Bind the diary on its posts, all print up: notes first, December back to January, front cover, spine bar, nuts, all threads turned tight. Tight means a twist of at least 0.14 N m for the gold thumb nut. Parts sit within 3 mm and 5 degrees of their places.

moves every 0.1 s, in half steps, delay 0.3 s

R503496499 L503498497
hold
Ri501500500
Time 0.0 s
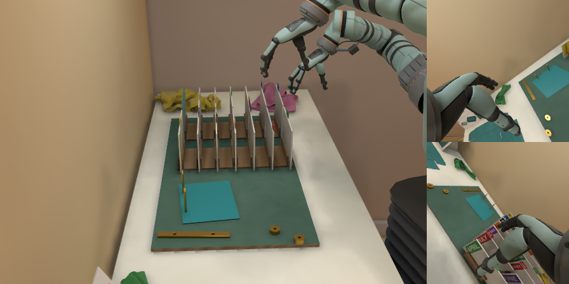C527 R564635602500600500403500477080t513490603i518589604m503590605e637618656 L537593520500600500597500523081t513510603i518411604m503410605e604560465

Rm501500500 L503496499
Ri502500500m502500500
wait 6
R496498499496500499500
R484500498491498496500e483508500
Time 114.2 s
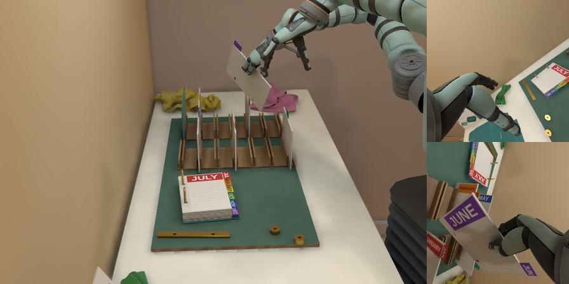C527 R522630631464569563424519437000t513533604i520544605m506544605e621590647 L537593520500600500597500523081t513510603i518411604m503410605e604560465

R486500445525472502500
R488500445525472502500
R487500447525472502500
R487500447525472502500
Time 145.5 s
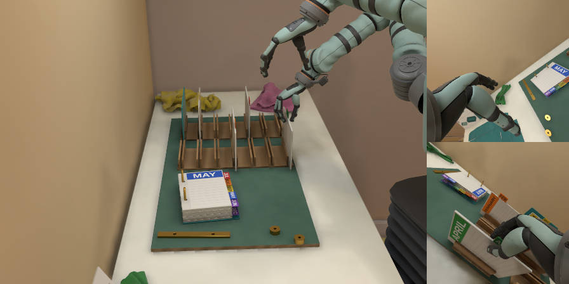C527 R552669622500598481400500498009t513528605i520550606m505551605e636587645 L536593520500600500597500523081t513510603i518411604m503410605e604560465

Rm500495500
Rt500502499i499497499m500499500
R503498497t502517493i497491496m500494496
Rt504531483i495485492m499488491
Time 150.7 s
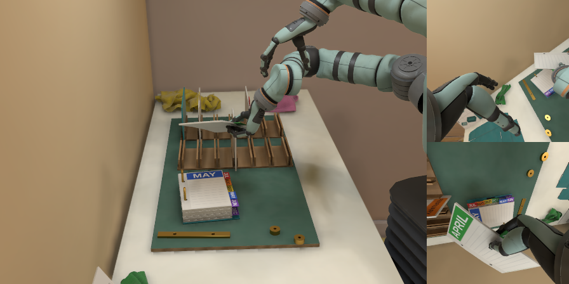C527 R506647565421530553495584446000t513534604i521543606m506544604e566619620 L537593520500600500597500523081t513510603i518411604m503410605e604560466

R487536488525472503500
R489536489527470502500
R489536489527470502500
R490536492525472502500
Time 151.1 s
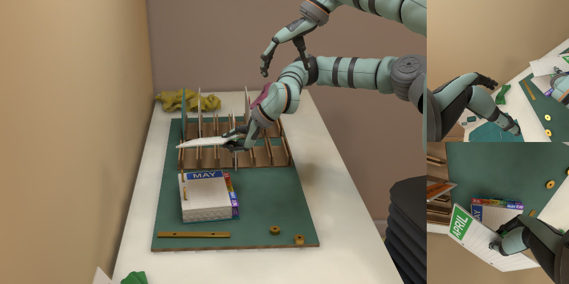C527 R502656562410520540504593463000t513534604i521543606m506544604e565625618 L537593520500600500597500523081t513510603i518411604m503410605e604560466

R492534493525472502500
R492534493525474503500
R492530493523476503500
R496520494517482500500
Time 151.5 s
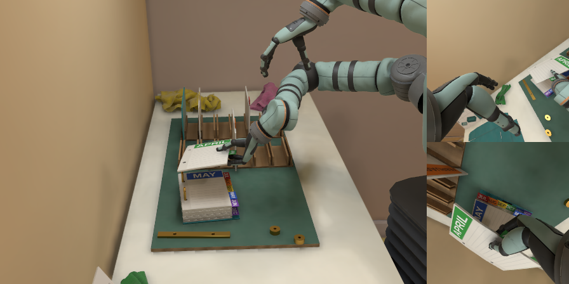C527 R499664559403512522509598484000t513534604i521543606m506544604e565630617 L537593520500600500597500523081t513510603i518411604m503410605e604560466

R499510497510488502500
R501504498504494501500
hold
hold
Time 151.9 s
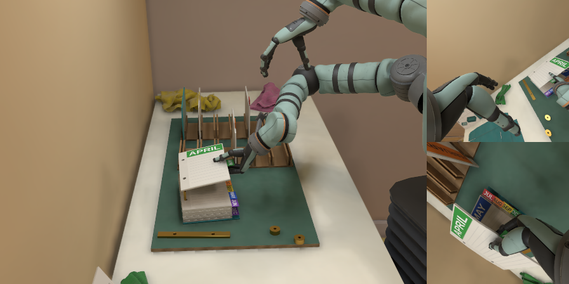C527 R497670558401509508509600500000t513534604i521543606m506544604e566633617 L536593520500600500597500523081t513510603i518411604m503410605e604560466

hold
R503504497497500503500
R505514498494500509500
R505520498494500510500
R503522497491500511500
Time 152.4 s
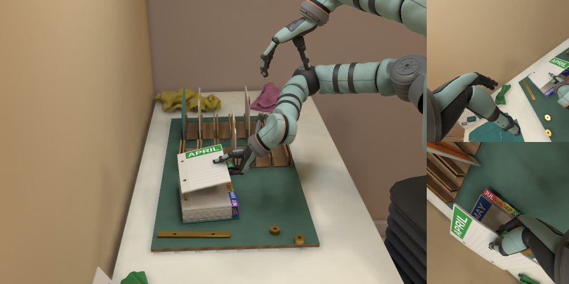C527 R497671558401508506508600501000t513534604i521543606m506544604e566633617 L537593520500600500597500523081t513510603i518411604m503410605e604560466

R503520497494500510500
R503518497496498505500
R501512496499498504500
R501510498500500500500
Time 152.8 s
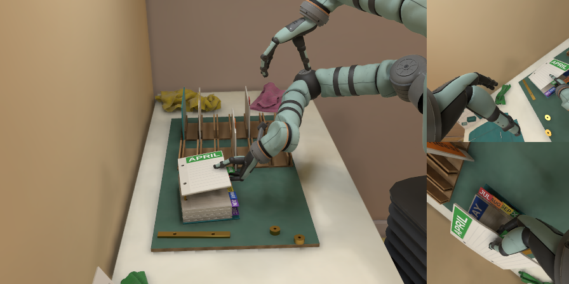C527 R497676557400502506502600495000t513534604i521543606m506544604e567638618 L537593520500600500597500523081t513510603i518411604m503410605e604560466

R501506498500500494500
R501502498502500490500
R501496498502500490500
R503494499502500490500
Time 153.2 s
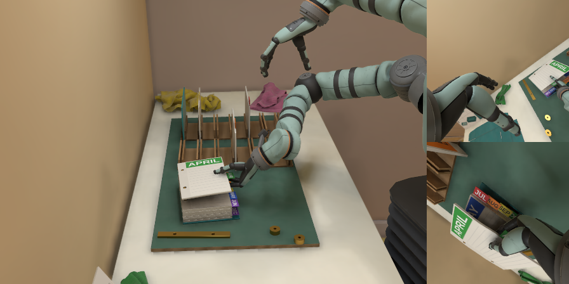C527 R497679557400499506499600494000t513534604i521543606m506544604e568640618 L537593520500600500597500523081t513510603i518411604m503410605e604560466

R503494499501500492500
R503496499
hold
hold
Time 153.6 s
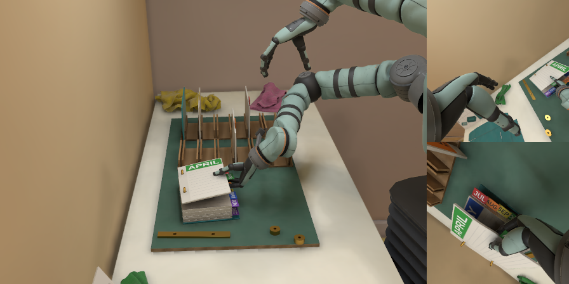C527 R497680557400507505507600495000t513534604i521543606m506544604e567639617 L537593520500600500597500523081t513510603i518411604m503410605e604560466

hold
Rt505529485i495484492m498488493
R503494499501500496500t501511496i498494498m499496498
R501494498500500494500t500499500i500501500m499500500
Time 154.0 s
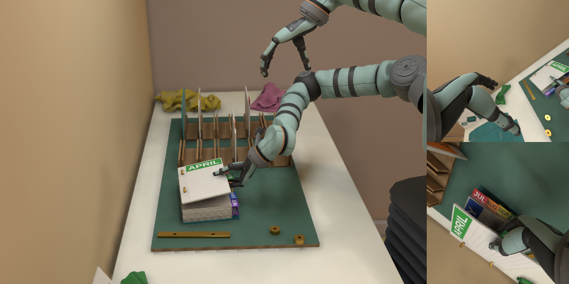C527 R497680557401509505509599495000t513534604i521543606m506544604e567638617 L537593520500600500597500523081t513510603i518411604m503410605e604560466

R501494498500500494500t500499500m499501500
R503492499500500494500t500499500i500502500m500502500
R504492500502500494500t500499500i500502500m500502500
R511494500501500496500t500495499i501509500m500506499
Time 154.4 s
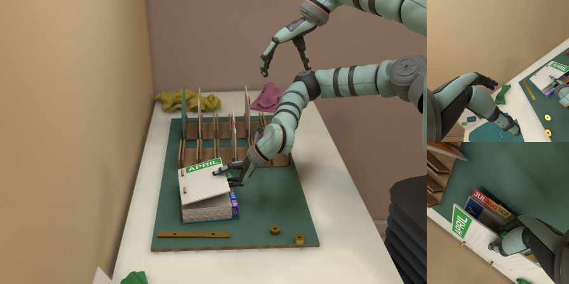C527 R496680557401512506512599495001t513531604i521545606m506545605e567637617 L537593520500600500597500523081t513510603i518411604m503410605e604560466

R523494501t500490500i500512499m500511500
R543492505501500498500t500490500i499511499m500511500
R562490508m500507501
R569486511497504501500t500497500i499502500
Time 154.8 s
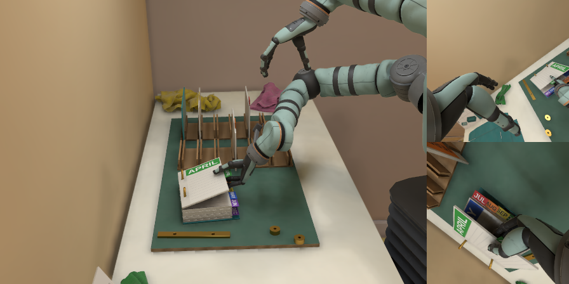C527 R498680557401516506515599496009t513528604i521550606m506550604e566636617 L536593520500600500597500523081t513510603i518411604m503410605e604560466

R566482518492510503500
R538472528485518505500
R507462537480524507500
R491458539477528508500
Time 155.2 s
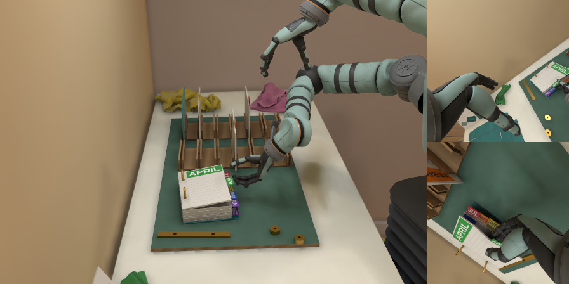C527 R511678560401516507515599494026t512520604i520559605m506559605e569635622 L537593520500600500597500523081t513510603i518411604m503410605e604560466

R488456540475530507500
R488456540475530507500
R488458540477528510500
R487462542477528510500
